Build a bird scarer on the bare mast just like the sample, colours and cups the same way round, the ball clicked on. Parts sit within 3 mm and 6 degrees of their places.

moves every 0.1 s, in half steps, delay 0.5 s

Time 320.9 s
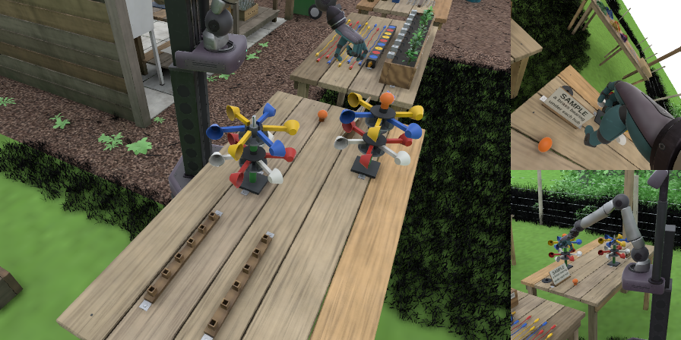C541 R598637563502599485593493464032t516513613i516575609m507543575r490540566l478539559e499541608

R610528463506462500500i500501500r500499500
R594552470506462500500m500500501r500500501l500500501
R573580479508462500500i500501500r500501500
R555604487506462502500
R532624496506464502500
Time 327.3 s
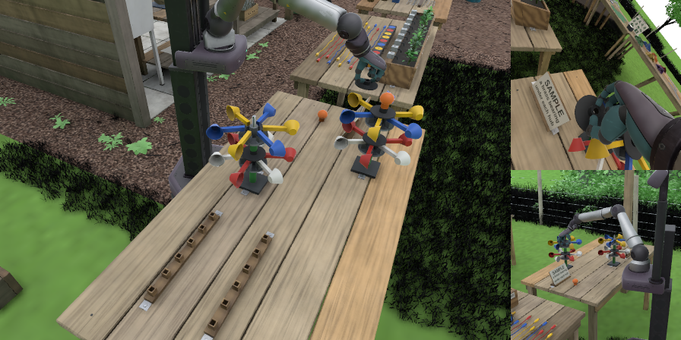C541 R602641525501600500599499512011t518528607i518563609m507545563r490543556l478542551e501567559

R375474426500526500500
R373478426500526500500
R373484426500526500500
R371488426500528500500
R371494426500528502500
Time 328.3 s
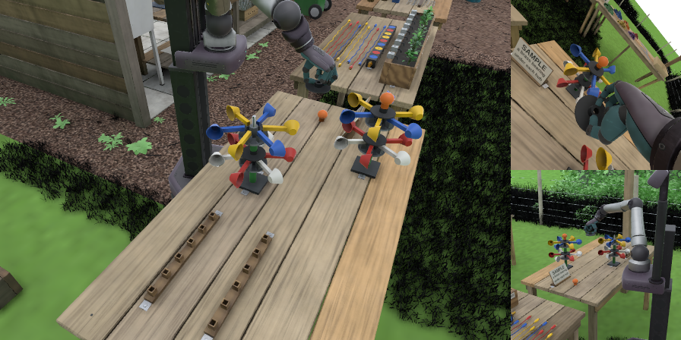C541 R552628493501600500597499477011t518528607i518563609m507545563r490543556l478542551e472554563

R375520430500530500500
R383526434500530500500
R406528447500524500500
R432528463500518502500
R463518480
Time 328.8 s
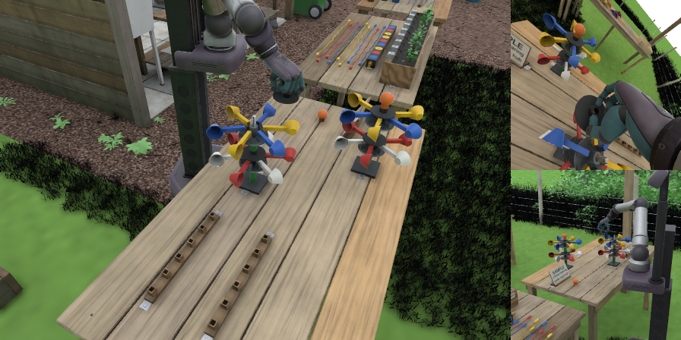C541 R526629478500600500590500457011t518528607i518563609m507545563r490543556l478542551e463554563

R482510493498506502500
R494504500498502500500
hold
hold
hold
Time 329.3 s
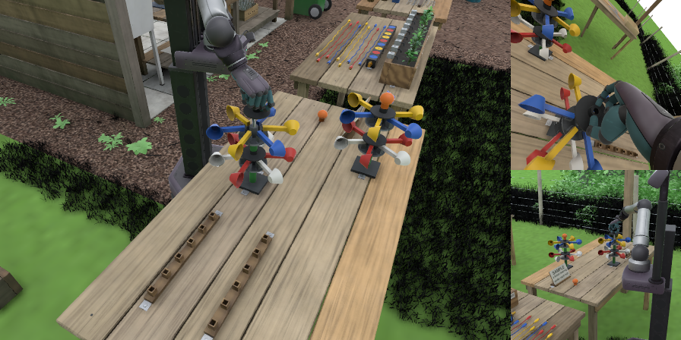C541 R506635466500600501581500442011t518528607i518563609m507545563r490543556l478542551e457557560

hold
hold
R502498504
hold
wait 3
R500502502496500498500
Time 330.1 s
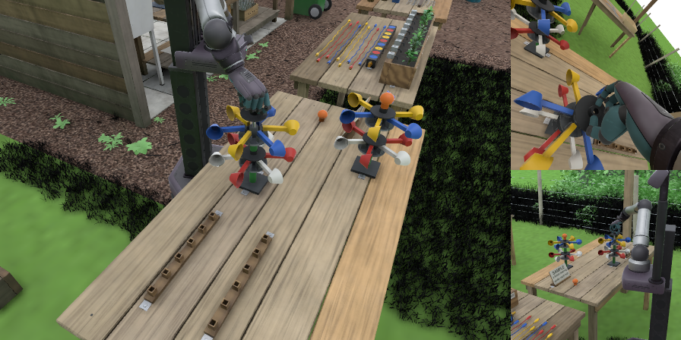C541 R504636465500600500580500440011t518528607i518563609m507545563r490543556l478542551e457557560

R498504502494500498500
R498510502494500498500
R498516502
R500528502
R500536502
R500538502
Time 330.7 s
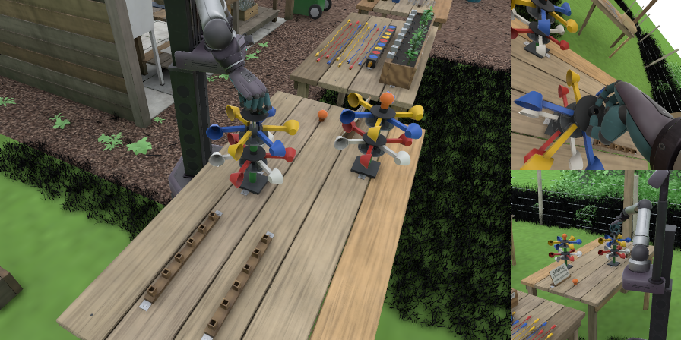C541 R505636466500600499580499440011t518528607i518563609m507545563r490543556l478542551e457557560

R500534502t499502499i501493497
R500526502t499501500i500498499
R500516502t500499500i500501500
R500508502t500496500i500503500
Rt500494501i500505500
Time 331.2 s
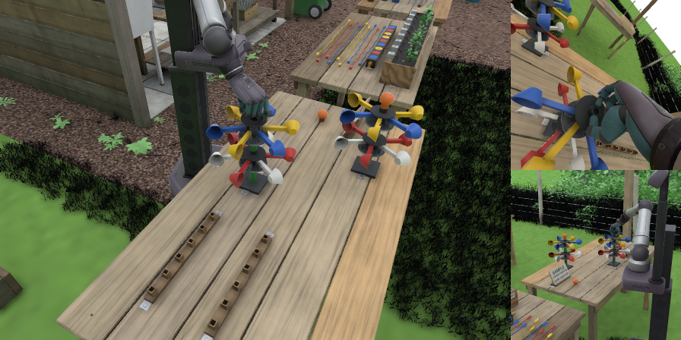C541 R505641465501600497580497440011t518528607i518563609m507545563r490543556l478542551e455558559

Rt499491501i499510499m500499505r500498504l501498502
Rt499496499i499507499m500498507r500499503l500499503
Rt500499499m500498507r500498507l501498506
Rt500502499m500500506r500500504
R496490498t500499500i499501500m500501504r500500504l500500502
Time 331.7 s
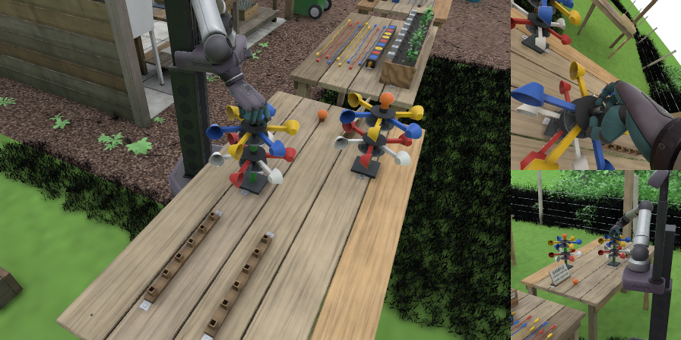C541 R505646465501600497580497441014t517525607i518565609m507545563r490543556l478542551e455560558

R490478492m499501504r500500502l500500502
R494468496498498500500r500500502
R505462514500494500500m500500501l501499502
R528464543500486500500r500499501e495478526
R550470577500476500500r500499501l500500501
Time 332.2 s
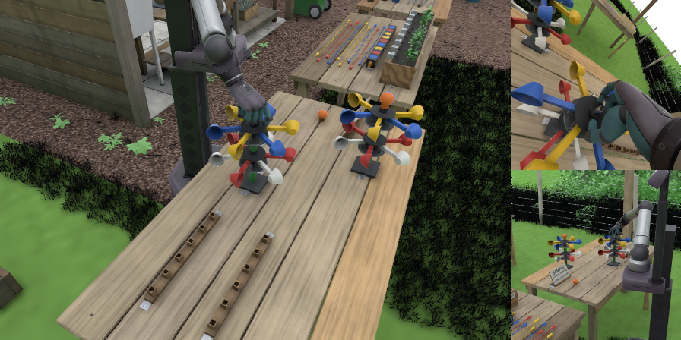C541 R504646465501600497580497441022t517521607i517573608m507543571r490541563l479539557e455560558

R569480599500468500500t499493505i499508505r500499501
R581492612500460500500
R589506616502456500500t498494504
R591520616502452502500t499497501
R593530617502452502500
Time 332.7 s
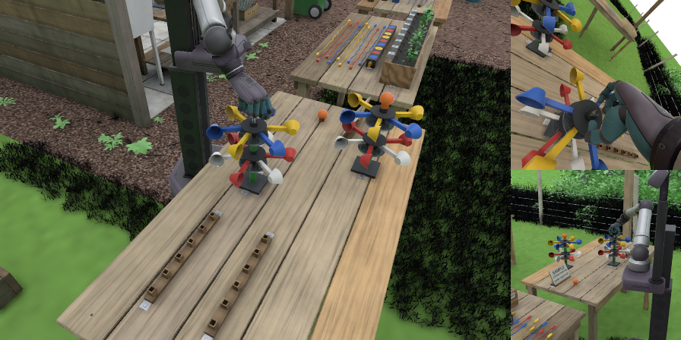C541 R506640468501600497583497444025t517519607i516574608m506543574r490541565l479539559e454558560

R593538615502452500500
R591546612502452500500
R587552610502452500500
R585558608500452500500
R585562608500454500500
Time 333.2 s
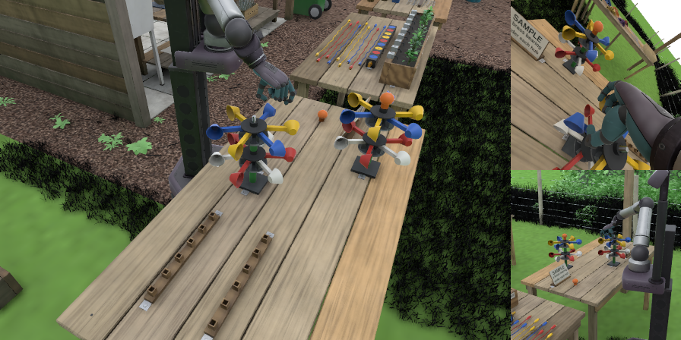C541 R523640490501600498596498471036t515512612i515582613m506543574r490540566l478539560e455553566

R583566606500454500500
R581568606500456500500
R577572606502458500500
R575572606500460500500
R575574606500462500500
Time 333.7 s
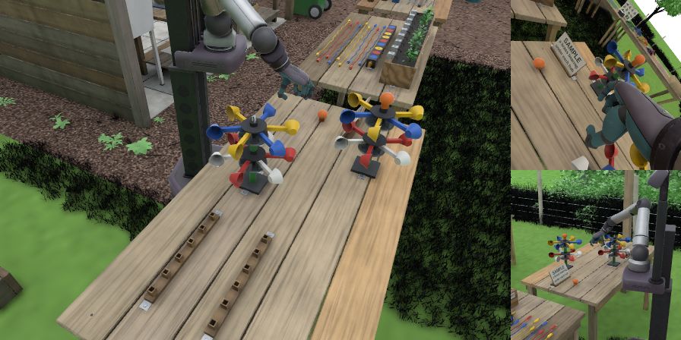C541 R542651513501600499600499504036t515511612i515582613m506543574r490540566l478539560e459555562

R573576606500464500500
R571580606500466500500
R567580607500468500500
R563580607500472500500
R559578605500476500500
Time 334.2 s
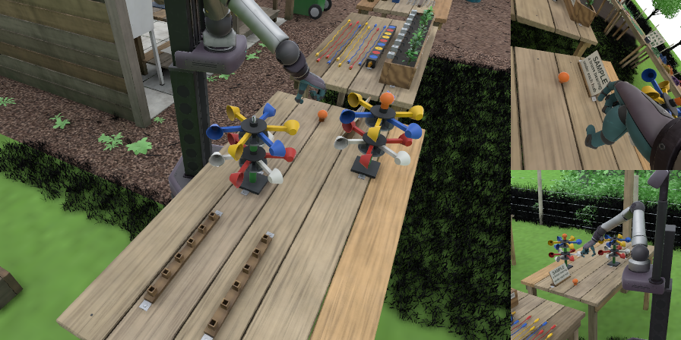C541 R557664532501600500595499532036t515511612i515582613m506543574r490540566l478539560e468562554

R550572592500480500500
R537560572500486500500
R524542549
R511522527
hold
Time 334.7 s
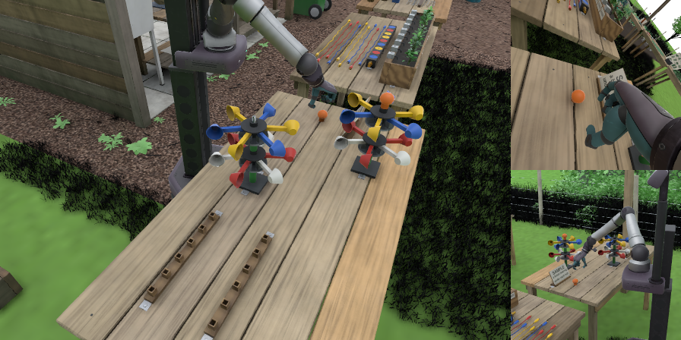C541 R573682556500600500583500555036t515511612i515582613m506543574r490540566l478539560e484572548

hold
hold
hold
hold
R498500500
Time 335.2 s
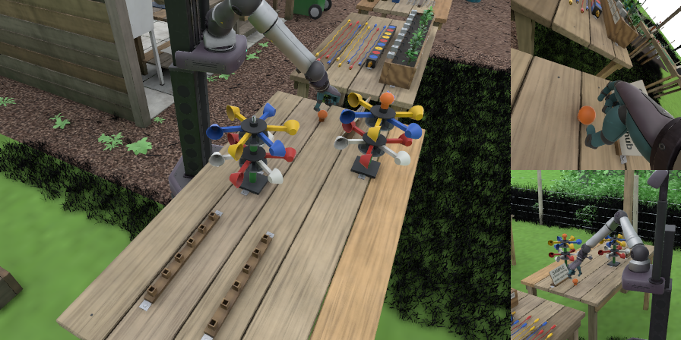C541 R580692567500600500579500562036t515511612i515582613m506543574r490540566l478539560e496580547

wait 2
R496512498500498500500
R496526498
R496540498
R498546498t501506495i501494495
R500540500t502513495i502488495
R500530502
R498516502t501505499i500500499
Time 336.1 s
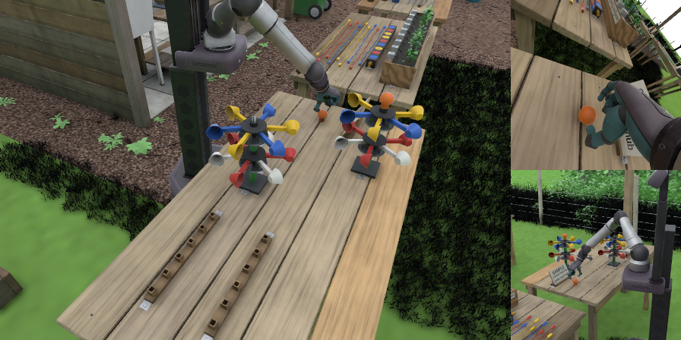C541 R580693567500600500579500562036t515511612i515582613m506543574r490540566l478539560e496581546

Rt500503498i500498498m500500499r500500499l500500499
Rt500508497i501494497m500500497r500500497l501500497
Rt500511496i501489496m500500497
Rt500511497i501491497m500500497r500500497l501501497
R498500502t500512497i501490497m500500497r500500497l501500498
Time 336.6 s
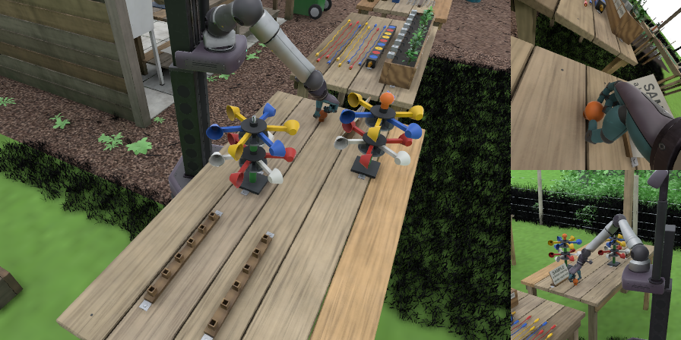C541 R580701567500600500578500562023t517520607i517572608m506543573r490540566l478539560e498587544

R498484502m500500497l500500498
R496464496i502489497m500500497r500500497l500500498
R487438479m500500497l500500498
R472418457m500500497r500501497l500501498
R459410434500502500500
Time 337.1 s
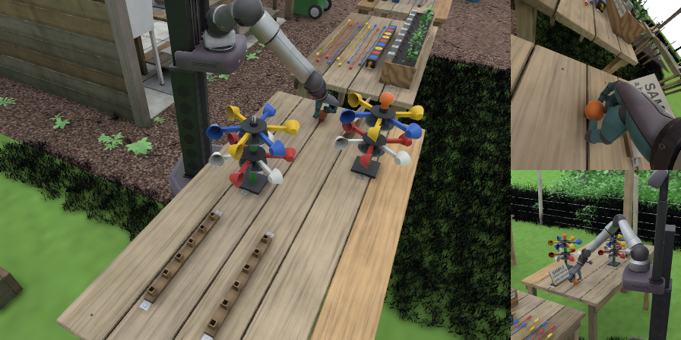C541 R580702567500600500578500562023t517521606i517573607m506544569r490540562l479540556e498588544

R448408417500504500500m500501498l500501498
R442412405500506500500r499501499
R439414401500506500500
R437418399500508500500
R435418397500510500500r500501499l500501499
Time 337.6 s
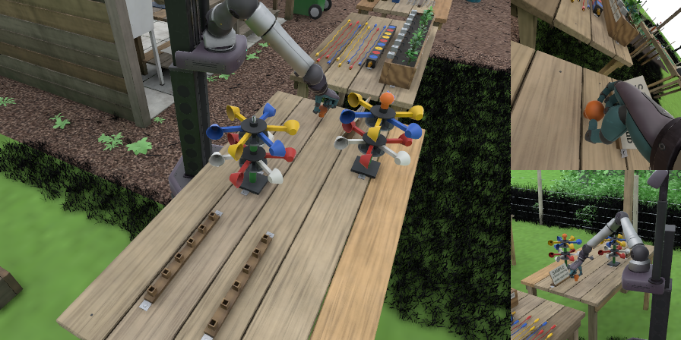C541 R577692563500600500578500562022t517521607i517573607m506544564r490541558l479540553e494582545

R433422397500510500500
R431422397500512502500
R431424399500512502500
R429424398500514500500
R427426398500514500500
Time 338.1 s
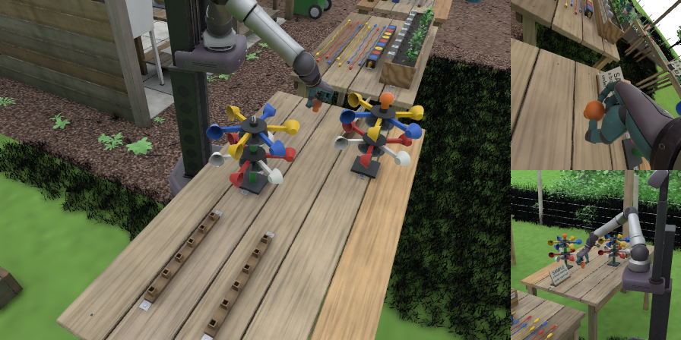C541 R566674543501600500581500559023t517521607i517573607m506545563r490542557l478541551e478572547

R427426398500516500500
R425428398500516500500
R423430398500518500500
R421432398500518500500
R419434400500520502500
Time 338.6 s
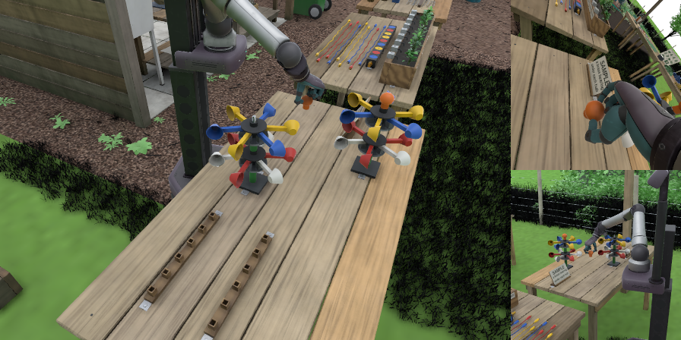C541 R553660523500600500585500552023t517521607i517573607m506545563r490542556l478542551e467567550

R417438400500520502500
R413440400500522502500
R411446400500522500500
R409450402498522500500
R409460403498522500500
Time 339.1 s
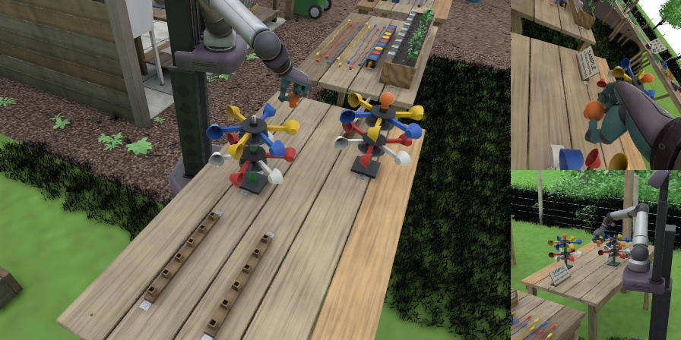C541 R538645502501600500591499541023t517521607i517573607m506545563r490542556l478542551e460566551

R408470409498522500500
R423486426500518500500
R440498447500514502500
R465502470
hold
